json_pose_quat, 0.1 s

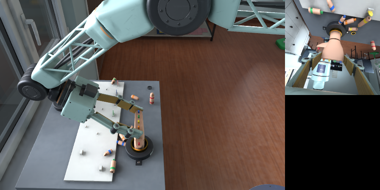R 772 -119 945, -87 -1 -50, 1 -100 -1, 96. Base. Camera 741 404 1544, 1 -74 -67, -100 -2 1
{"arm": {"position": [0.772, -0.119, 0.945], "rotation": [0.001, -0.866, -0.007, 0.499], "gripper": 0.096}, "base": [0.000, 0.000, 0.000]}

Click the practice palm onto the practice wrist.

{"arm": {"position": [0.772, -0.119, 0.942], "rotation": [-0.002, -0.866, -0.007, 0.501], "gripper": 0.086}}
